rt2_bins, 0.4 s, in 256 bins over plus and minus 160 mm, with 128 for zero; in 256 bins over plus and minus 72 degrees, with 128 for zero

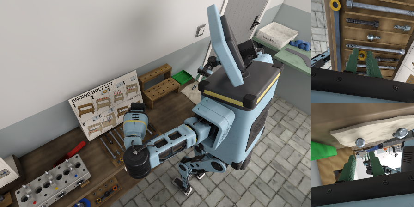R 363 -285 55, -6 90 -42, -100 -6 1, 32. L 341 373 74, 1 -1 -100, 98 -21 1, 19. Base. Camera -86 753 1002, 42 -50 -76, -71 -70 7

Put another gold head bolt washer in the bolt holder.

0 128 128 128 128 128 128 182 161 71 178 130 127 99 254 128 128 128
